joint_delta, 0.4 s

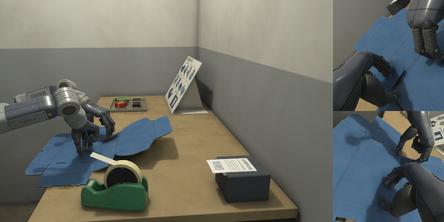R joints 11 45 -31 62 54 -82 -61, 560 -50 17, 1 1 -100, 21 98 2, 30, tips 16 27 123, 24 72 125, 6 73 125, -10 41 65, -22 39 59. L joints -15 26 12 82 16 -59 -26, 610 85 29, 23 -11 -97, -87 41 -26, 40, tips 15 -19 125, 24 -74 125, 6 -74 125, -10 -40 66, -21 -39 60. Torso joints 530. Base. Camera 768 -1007 422, 8 96 -27, 100 -9 -1

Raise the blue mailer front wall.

R500490497484493513489508t499493502i500501500m500501500r500500500l500500500 L538543533570457314505501t500499500i500500501m500500500r501500500l500500500 T499 B500500500
